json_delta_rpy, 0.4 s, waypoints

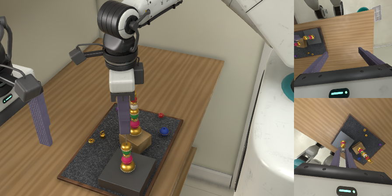R 416 -88 194, 0 0 -100, 47 -88 0, 18. L 497 148 267, 0 0 -100, 0 100 0, 128. Base. Camera 147 403 692, 32 -73 -60, -92 -39 -1

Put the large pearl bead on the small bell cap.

{"right": {"position": {"x": 0.0, "y": 0.0, "z": -6.0}, "rotation": {"roll": -0.1, "pitch": -0.1, "yaw": -0.2}, "grip": 0.12}, "left": {"position": {"x": 0.0, "y": 0.5, "z": 0.0}}, "base": {"forward": -0.1, "left": -0.1, "turn_left": 0.0}}
